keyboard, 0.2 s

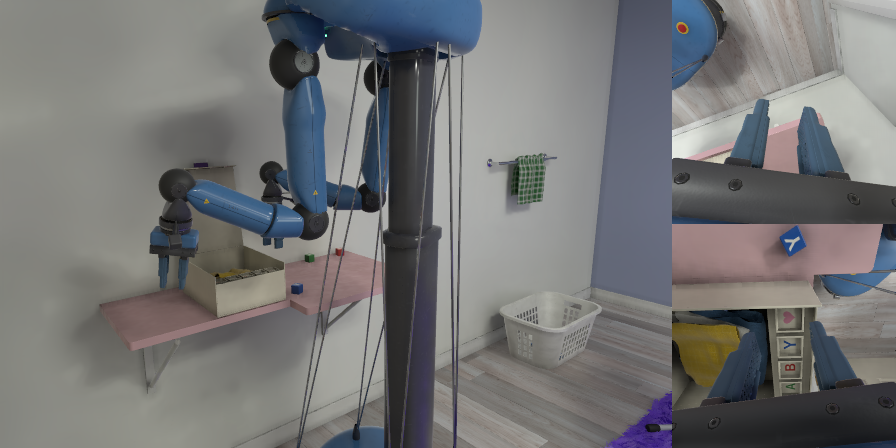R -208 373 1483, -2 100 -1, 72 1 -69, 48. L -374 345 1028, -16 98 10, -98 -15 -13, 30. Base. Camera 556, 0 21 98, 100 1 0

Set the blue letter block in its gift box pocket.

R> d19 f3 w9 q3
